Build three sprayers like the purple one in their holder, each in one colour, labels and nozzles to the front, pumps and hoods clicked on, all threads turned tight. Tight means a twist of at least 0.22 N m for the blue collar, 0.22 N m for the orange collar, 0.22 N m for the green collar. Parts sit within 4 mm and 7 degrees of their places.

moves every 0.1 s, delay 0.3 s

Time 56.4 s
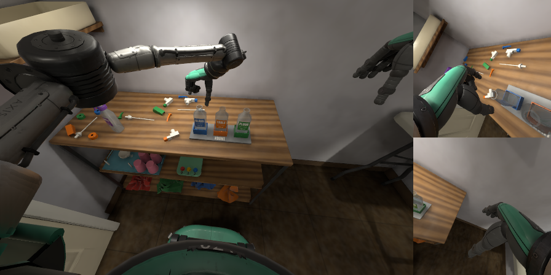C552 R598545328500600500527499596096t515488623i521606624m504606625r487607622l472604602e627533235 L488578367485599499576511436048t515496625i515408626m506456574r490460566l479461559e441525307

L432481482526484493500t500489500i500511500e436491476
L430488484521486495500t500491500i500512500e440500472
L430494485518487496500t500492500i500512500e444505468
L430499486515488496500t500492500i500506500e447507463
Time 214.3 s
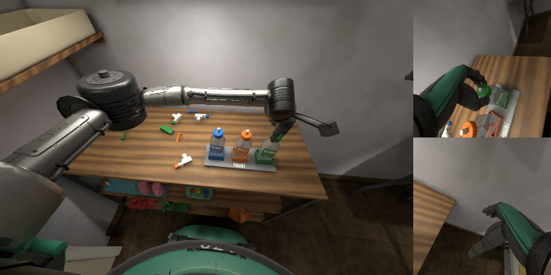C552 R635547328500600500527500596096t515488623i521606624m504606625r487607622l472604602e628529225 L559589325500600501424500435028t515475624i525433626m506432625r490457556l478458551e455539306

L500500501499547500500
L500500500500549500500t502479494m500510496e526509494
L500500499500550500500e536496493
L500500500500548499500
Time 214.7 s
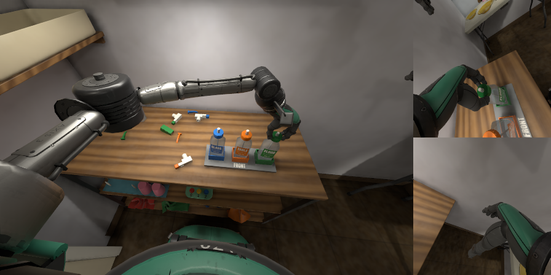C552 R635547328500600500527500596096t515488623i521606624m504606625r487607622l472604602e628529225 L559590325499600500400499505028t515475624i525433626m506432625r490457556l478458551e455542306

L500499500500545500500
L500499499500530500500
L500499499500513500500
hold
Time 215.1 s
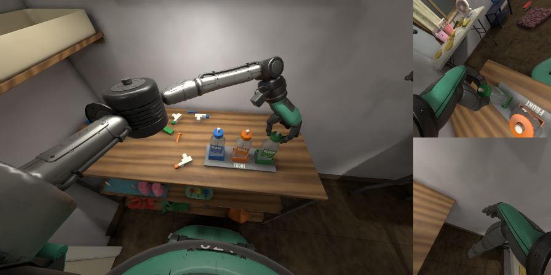C552 R635547328500600500527500596096t515488623i521606624m504606625r487607622l472604602e628529225 L559590325500600500420500560028t516475624i525433626m506432625r490457556l478458551e466541303

hold
hold
hold
L501499501
